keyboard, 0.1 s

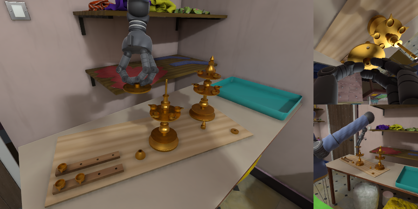R -73 208 514, -4 90 -42, 91 -14 -38, 1, tips 0 -14 159, 15 21 162, -15 -3 155. Camera 478, 1 49 87, 100 -2 0

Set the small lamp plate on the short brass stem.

> d15 r16 s1 e2 x1
